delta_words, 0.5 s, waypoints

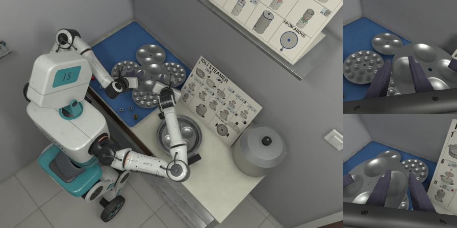R 56 1304 886, 1 54 84, 92 33 -22, 39. L -92 1307 920, 34 54 76, 93 -32 -19, 39. Base. Camera 2394, 5 88 46, 100 -6 0

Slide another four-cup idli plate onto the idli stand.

R left 9 away 1 tipaway 1 ccw 1 tipleft 1 close 1 L right 6 up 2 near 3 cw 1 tipright 1 close 1 B500500465
